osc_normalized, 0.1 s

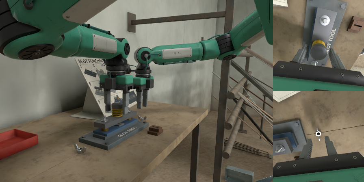R 617 -142 69, 0 1 -100, 21 -98 -1, 36. L 577 41 91, 1 0 -100, -97 -24 -1, 62. Base. Camera 41 507 274, 68 -72 -16, -73 -69 1

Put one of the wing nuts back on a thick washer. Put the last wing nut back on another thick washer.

[0.000, 0.003, -0.023, 0.000, 0.000, 0.000, 0.35, -0.021, 0.105, 0.007, 0.000, -0.003, 0.251, -0.13, 0.000, 0.000, 0.000]
